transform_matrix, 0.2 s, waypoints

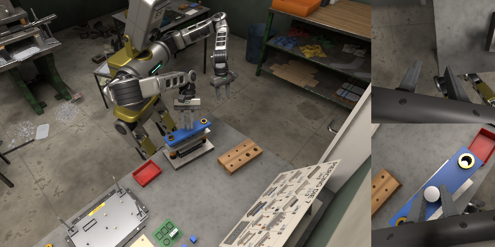R 378 -179 187, 23 -45 -86, -89 -46 0, 24. L 423 117 143, 21 -14 -97, -57 -82 -1, 43. Base. Camera 721 -782 935, -35 59 -73, 88 47 -3
right matrix: 0.399 -0.887 0.231 0.378 -0.767 -0.461 -0.446 -0.179 0.502 0.000 -0.865 0.187; gripper: 0.024
left matrix: 0.794 -0.572 0.209 0.423 -0.554 -0.821 -0.139 0.117 0.251 -0.005 -0.968 0.143; gripper: 0.043
base: 0.000 0.000 0.000

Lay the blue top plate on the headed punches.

right matrix: 0.395 -0.891 0.225 0.377 -0.774 -0.455 -0.441 -0.177 0.495 -0.001 -0.869 0.190; gripper: 0.012
left matrix: 0.792 -0.573 0.212 0.422 -0.552 -0.819 -0.154 0.116 0.262 0.005 -0.965 0.143
